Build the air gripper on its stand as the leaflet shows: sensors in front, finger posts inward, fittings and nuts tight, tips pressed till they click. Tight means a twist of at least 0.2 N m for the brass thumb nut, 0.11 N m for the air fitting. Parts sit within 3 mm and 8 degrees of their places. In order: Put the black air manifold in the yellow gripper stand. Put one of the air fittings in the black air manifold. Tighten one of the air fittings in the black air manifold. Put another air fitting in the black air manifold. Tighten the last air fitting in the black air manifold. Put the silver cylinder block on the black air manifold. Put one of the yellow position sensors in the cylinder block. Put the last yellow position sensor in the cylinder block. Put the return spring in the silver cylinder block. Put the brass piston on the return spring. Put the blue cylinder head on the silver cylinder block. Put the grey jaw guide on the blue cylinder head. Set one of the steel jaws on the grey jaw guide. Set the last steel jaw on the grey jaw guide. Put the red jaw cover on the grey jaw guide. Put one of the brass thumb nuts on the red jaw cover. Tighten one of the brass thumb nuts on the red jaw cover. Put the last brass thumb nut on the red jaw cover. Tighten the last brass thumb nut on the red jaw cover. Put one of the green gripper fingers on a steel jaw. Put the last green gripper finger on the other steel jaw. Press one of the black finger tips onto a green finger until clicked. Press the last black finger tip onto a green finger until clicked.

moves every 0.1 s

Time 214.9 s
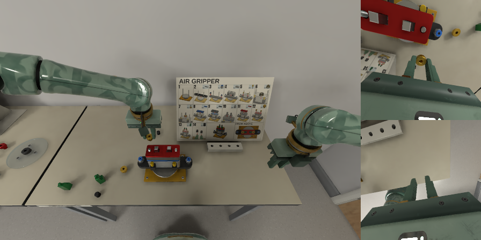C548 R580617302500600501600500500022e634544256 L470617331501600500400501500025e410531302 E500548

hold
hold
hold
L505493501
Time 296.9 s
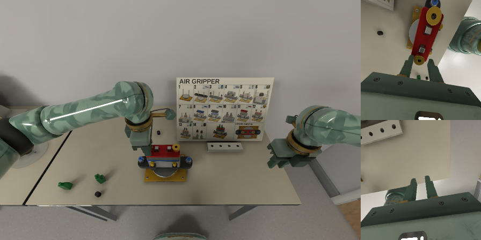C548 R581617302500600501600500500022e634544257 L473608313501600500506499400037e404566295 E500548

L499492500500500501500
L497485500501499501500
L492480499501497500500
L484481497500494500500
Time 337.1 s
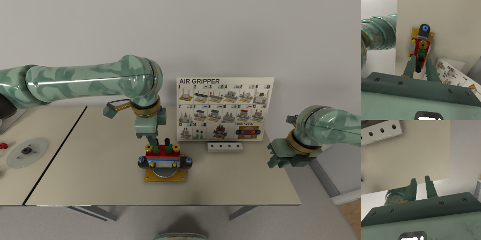C548 R581616302500600501600500500022e634544256 L479594313500600500500500600027e408542302 E500548

L468505499e471509485
L454517499500500500533
L445520498
L441516498
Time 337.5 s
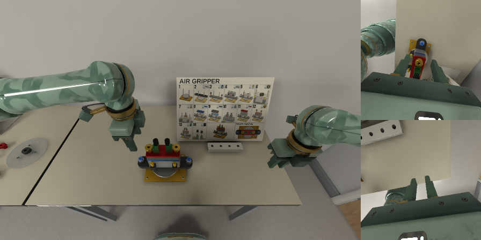C548 R581616302500600501600500500022e634544256 L465597313500600500500500600053e392547292 E500548

L439510497
L439502496
L440496496
L446490497
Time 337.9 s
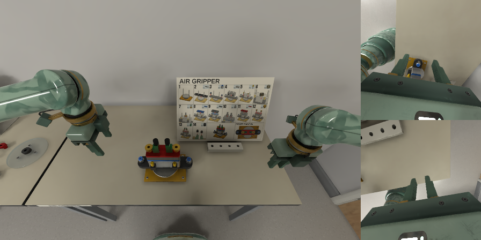C548 R581616302500600501600500500022e634544256 L436600312501600500501500600060e374548273 E500548

L456488497
L467491498
L479496499
L490499499
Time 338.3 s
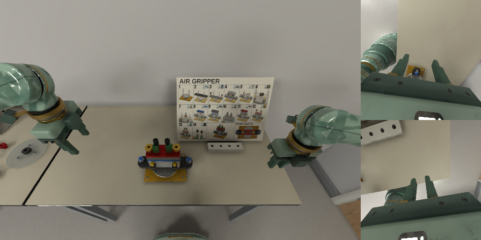C548 R581616302500600501600500500022e634544257 L421597311501600500501500600060e368545261 E500548

L496500499
hold
hold
hold
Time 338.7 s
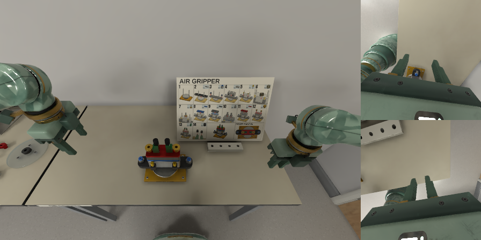C548 R581616302500600501600500500022e634544256 L420597311500600500500500600060e368545261 E500548

hold
hold
hold
hold
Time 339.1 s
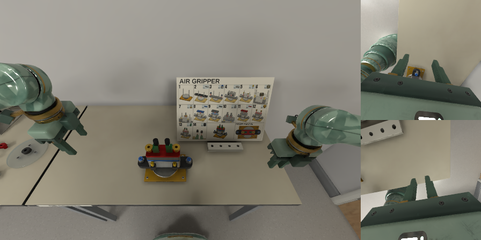C548 R581616302500600501600500500022e634544256 L420597311500600500500500600060e368545261 E500548

hold
hold
hold
hold
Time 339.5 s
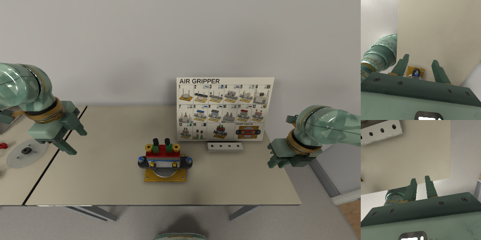C548 R581616302500600501600500500022e634544256 L420597311500600500500500600060e368545261 E500548

done
